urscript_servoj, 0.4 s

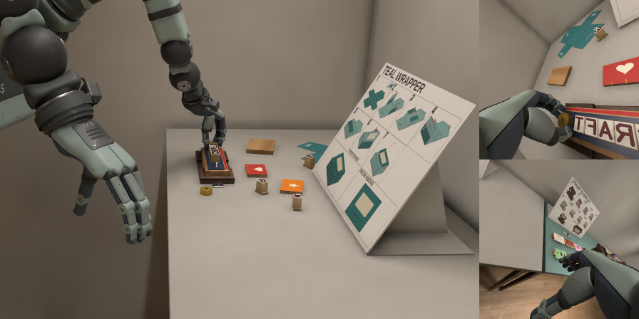R joints 149 65 40 115 69 10 -28, 483 -380 175, 0 0 -100, 94 -34 0, 81, tips 13 -10 103, 18 89 104, 3 90 105, -11 90 102. L joints 135 2 -8 124 28 7 60, 423 375 43, -1 0 -100, -38 -92 1, 25, tips 12 -23 104, 20 -64 105, 5 -59 105, -8 -34 55. Torso joints 673. Base. Camera 738 -972 461, -17 93 -31, 98 19 4
servoj([2.6060, 1.1266, 0.6996, 2.0015, 1.2038, 0.1788, -0.4814]) # right
rq_move(0) # right
set_thumb([0.013, -0.010, 0.103]) # right
set_index([0.018, 0.089, 0.104]) # right
set_middle([0.003, 0.090, 0.105]) # right
set_ring([-0.011, 0.090, 0.102]) # right
servoj([2.3538, 0.0423, -0.1389, 2.1653, 0.4863, 0.1266, 1.0417]) # left
rq_move(174) # left
set_thumb([0.012, -0.023, 0.104]) # left
set_index([0.020, -0.064, 0.105]) # left
set_middle([0.005, -0.059, 0.105]) # left
set_ring([-0.008, -0.034, 0.055]) # left
set_torso([0.673])
set_base([0.000, 0.000, 0.0000])

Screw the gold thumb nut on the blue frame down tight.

servoj([2.3528, 0.0426, -0.1390, 2.1650, 0.4862, 0.1272, 1.0419]) # left
rq_move(151) # left
set_thumb([0.012, -0.017, 0.104]) # left
set_middle([0.005, -0.063, 0.106]) # left
set_base([0.000, 0.000, -0.0003])
